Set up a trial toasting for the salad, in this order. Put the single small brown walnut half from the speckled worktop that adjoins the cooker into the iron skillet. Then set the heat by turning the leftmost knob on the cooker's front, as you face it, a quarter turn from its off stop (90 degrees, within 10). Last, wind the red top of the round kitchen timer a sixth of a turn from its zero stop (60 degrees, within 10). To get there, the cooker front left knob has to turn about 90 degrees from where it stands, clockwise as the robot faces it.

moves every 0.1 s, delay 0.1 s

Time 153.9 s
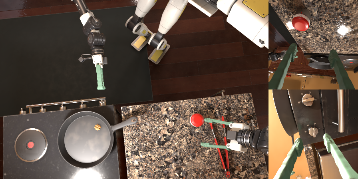C579 R455793307511517402498598517054e410773451 L573744252441580512480500402085e635682314

done
